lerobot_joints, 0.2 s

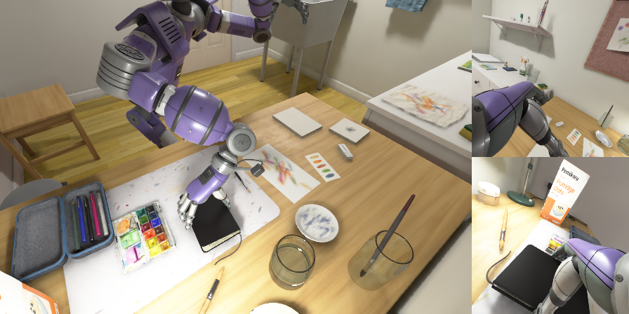R joints -32 112 33 86 76 -93 150, 406 -575 37, 4 -13 -99, -68 -73 7, 96, tips 15 -15 121, 21 101 125, 4 94 125, -13 96 121. L joints 94 36 -23 133 59 -94 96, 470 55 357, 23 -76 -60, -97 -20 -11, 96, tips 15 12 123, 21 -106 124, 4 -106 125, -13 -107 122. Torso joints 401. Camera 568 -863 567, -21 68 -70, 95 30 1
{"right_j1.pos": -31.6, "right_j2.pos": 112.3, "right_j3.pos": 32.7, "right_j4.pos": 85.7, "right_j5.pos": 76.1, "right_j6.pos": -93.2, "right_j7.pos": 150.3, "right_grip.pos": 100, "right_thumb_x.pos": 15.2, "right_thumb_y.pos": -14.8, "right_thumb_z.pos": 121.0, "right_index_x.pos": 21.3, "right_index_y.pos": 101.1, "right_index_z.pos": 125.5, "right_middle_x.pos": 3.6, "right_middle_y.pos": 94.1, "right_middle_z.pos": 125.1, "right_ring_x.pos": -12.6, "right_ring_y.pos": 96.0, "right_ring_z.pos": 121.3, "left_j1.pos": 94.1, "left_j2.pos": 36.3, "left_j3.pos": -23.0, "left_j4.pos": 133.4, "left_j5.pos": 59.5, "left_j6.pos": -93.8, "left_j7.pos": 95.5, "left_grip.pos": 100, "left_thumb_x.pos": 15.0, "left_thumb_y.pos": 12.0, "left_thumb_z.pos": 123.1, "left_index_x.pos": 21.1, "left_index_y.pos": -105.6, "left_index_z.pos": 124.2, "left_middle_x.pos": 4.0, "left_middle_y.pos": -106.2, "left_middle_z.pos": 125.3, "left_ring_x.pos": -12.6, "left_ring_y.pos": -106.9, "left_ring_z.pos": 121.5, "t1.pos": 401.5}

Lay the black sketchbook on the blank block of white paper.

{"right_j1.pos": -30.9, "right_j2.pos": 111.6, "right_j3.pos": 32.4, "right_j4.pos": 87.0, "right_j5.pos": 74.7, "right_j6.pos": -92.8, "right_j7.pos": 149.5, "right_grip.pos": 86, "right_thumb_x.pos": 13.0, "right_thumb_y.pos": -9.7, "right_thumb_z.pos": 122.0, "right_index_x.pos": 21.3, "right_index_y.pos": 96.9, "right_index_z.pos": 126.5, "right_middle_x.pos": 3.8, "right_middle_y.pos": 89.1, "right_middle_z.pos": 125.1, "right_ring_x.pos": -12.3, "right_ring_y.pos": 92.6, "right_ring_z.pos": 122.1, "left_j1.pos": 94.1, "left_j2.pos": 36.3, "left_j3.pos": -23.0, "left_j4.pos": 133.4, "left_j5.pos": 59.5, "left_j6.pos": -93.8, "left_j7.pos": 95.5, "left_grip.pos": 100, "left_thumb_x.pos": 15.0, "left_thumb_y.pos": 12.0, "left_thumb_z.pos": 123.1, "left_index_x.pos": 21.1, "left_index_y.pos": -105.6, "left_index_z.pos": 124.2, "left_middle_x.pos": 3.9, "left_middle_y.pos": -106.2, "left_middle_z.pos": 125.3, "left_ring_x.pos": -12.6, "left_ring_y.pos": -106.9, "left_ring_z.pos": 121.5, "t1.pos": 401.5}
